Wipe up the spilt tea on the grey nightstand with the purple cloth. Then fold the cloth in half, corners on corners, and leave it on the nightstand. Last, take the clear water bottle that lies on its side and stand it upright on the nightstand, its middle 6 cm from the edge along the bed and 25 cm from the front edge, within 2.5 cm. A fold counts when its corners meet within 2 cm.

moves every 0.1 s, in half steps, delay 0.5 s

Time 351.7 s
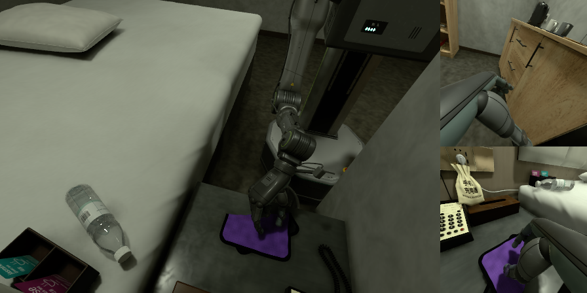C547 R540656317518588456408500461027t517525648i518587649m507552588r488548578l474546570e570632435 L729639334472559424404490528114t518513647i525376648m505376649r485375645l467377622e746634459

R473498499
hold
hold
hold
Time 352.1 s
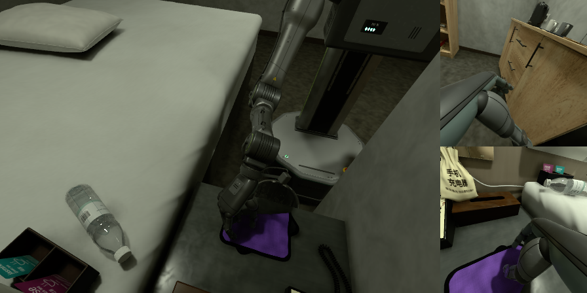C547 R521657314526592470415508448027t517524648i518587650m507551588r488548579l474547571e546623428 L729639334472559424404490528114t518513647i525376648m505376649r485375645l467377622e746634459

hold
hold
hold
hold
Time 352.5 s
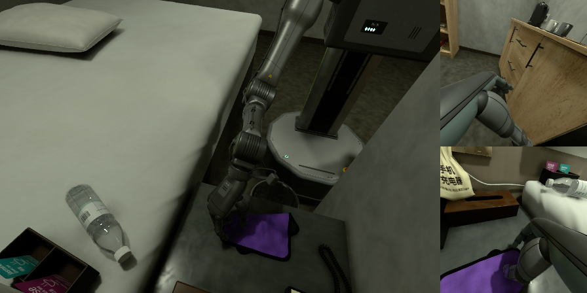C547 R516657314528592473416510446027t517524648i518587650m507551588r488548579l474547571e540619427 L729639334472559424404490528114t518513647i525376648m505376649r485375645l467377622e746634459

R500500500
hold
hold
hold
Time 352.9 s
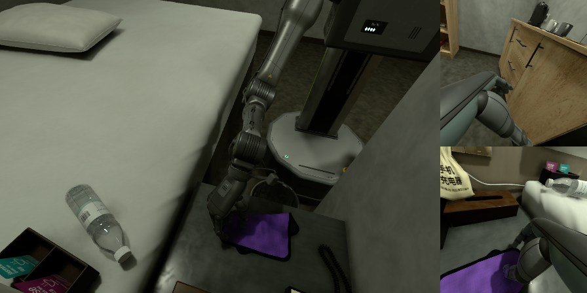C547 R516657314528592473416510446027t517524648i518587650m507551588r488548579l474547571e539619427 L729639334472559424404490528114t518513647i525376648m505376649r485375645l467377622e746634459

R499502503
R498510504
R496522508
R494528509
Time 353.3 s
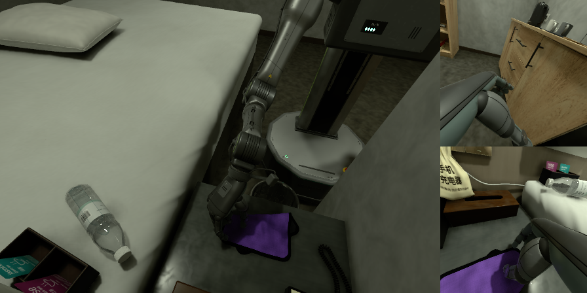C547 R516658314528592473416510446027t517524648i518587650m507551588r488548579l474547571e540619426 L729639334472559424404490528114t518513647i525376648m505376649r485375645l467377622e746634459

R495528511
R496524508
hold
R499506503
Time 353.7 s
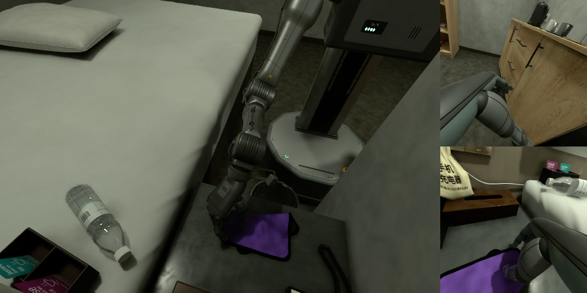C547 R516659314528592473416510446027t517524648i518587650m507551588r488548579l474547571e540620427 L729639334472559424404490528114t518513647i525376648m505376649r485375645l467377622e746634459

hold
hold
hold
R501504502i500501500
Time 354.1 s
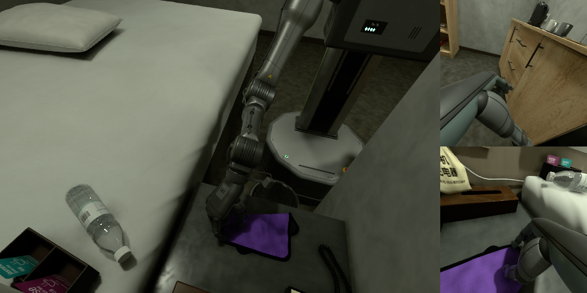C547 R515663315528592473416510446027t517524648i518587649m507551588r488548579l474547571e540620428 L729639334472559424404490528114t518513647i525376648m505376649r485375645l467377622e746634459

R501506502
hold
R501508502
Ri499502500
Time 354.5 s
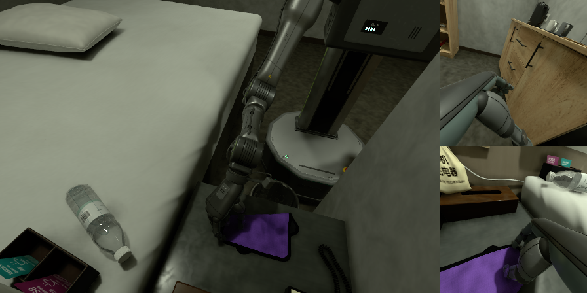C547 R515663315528592473416509446027t517524648i518587649m507551588r488548579l474547571e540621428 L729639334472559424404490528114t518513647i525376648m505376649r485375645l467377622e746634459

hold
hold
Rt501504500i500498500
Rt501506500i500497500
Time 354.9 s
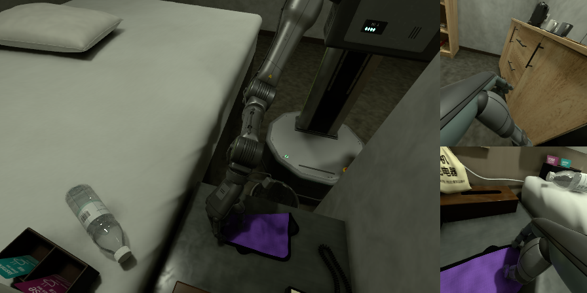C547 R515663315527592473416509446027t517524648i518587649m507551588r488548579l474547571e540621428 L729639334472559424404490528114t518513647i525376648m505376649r485375645l467377622e746634459

hold
R502508503t500505500i499497501
Rt500504500i500497501
Rt500505500i500496500
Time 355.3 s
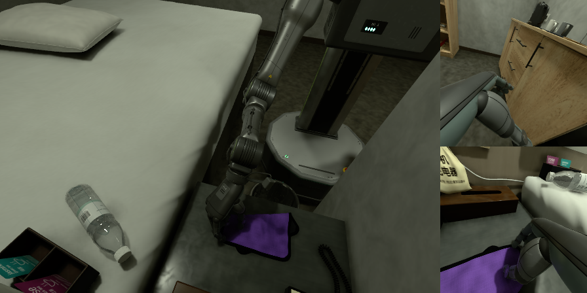C547 R515663315527592472416509446027t517524648i518586649m507551588r488548579l474547571e540621428 L729639334472559424404490528114t518513647i525376648m505376649r485375645l467377622e746634459

Rt500504500i500494500
Rt500505500i500494500
Rt499505500i499495500
Ri500494500
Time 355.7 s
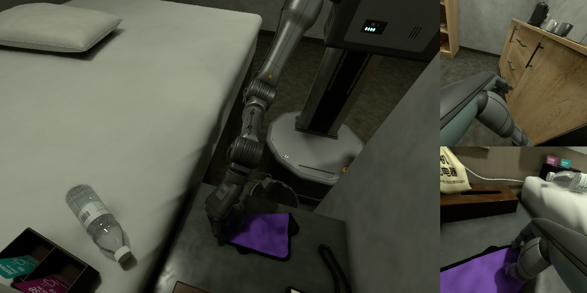C547 R514663315527592472416508446020t518530648i518585649m507551588r488548579l474547571e540621428 L729639334472559424404490528114t518513647i525376648m505376649r485375645l467377622e746634459

R502510503t500505500i500494500
Rt500505500i500494500
Rt500506500i500494500
Rt500506500i500494500
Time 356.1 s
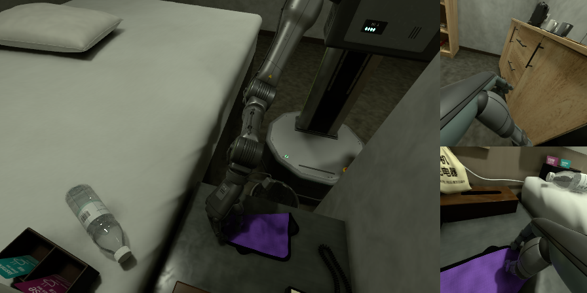C547 R514663315527592472416508446013t518535648i519580650m507551588r488548579l474547571e540621428 L729639334472559424404490528114t518513647i525376648m505376649r485375645l467377622e746634459

R501508504t499507499i500494500
Rt499508499i500494500
Rt499508499i500493500
Ri501493499
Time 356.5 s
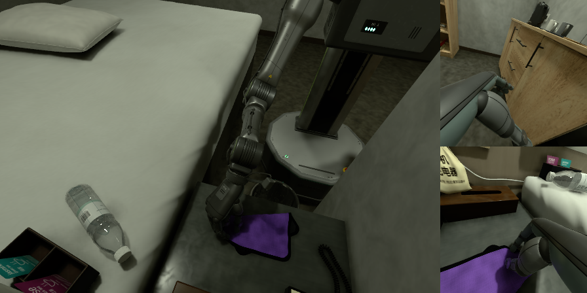C547 R515664315527592472416509446005t518539649i519573650m507551588r488548579l474547571e540621428 L729639334472559424404490528114t518513647i525376648m505376649r485375645l467377622e746634459

Rt499507498i501492498
Rt501517494i503483494m500500497r500501497l501500498
Rt501525491i504476491m500500496r500500496l501500497
Rt502527490i505475490
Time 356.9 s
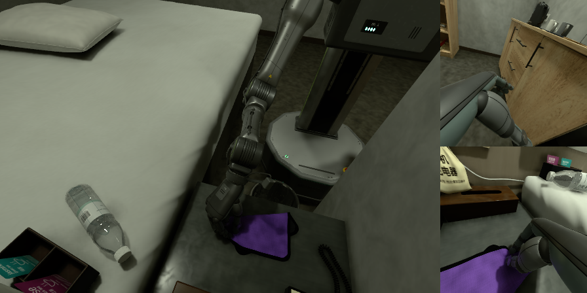C547 R515664315528592472416509446000t519544649i519567650m507551588r488548579l474547571e540621428 L729639334472559424404490528114t518513647i525376648m505376649r485375645l467377622e746634459

Rm500500496r500500497l501501497
R501508502i502476490m500500496r500500497l501501497
Rm500500496r500500497
Rm500500496r500500497l500500497
